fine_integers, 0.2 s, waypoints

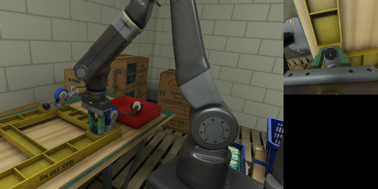R 408 146 76, 0 0 -100, 99 12 0, 40. Base. Camera -125 479 413, 66 -69 -30, -70 -71 8
40832,14644,7617,-20800,-23538,20,3967,0,0,0

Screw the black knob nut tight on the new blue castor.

40811,14567,7648,-20833,-23510,14,0,-7,9,0
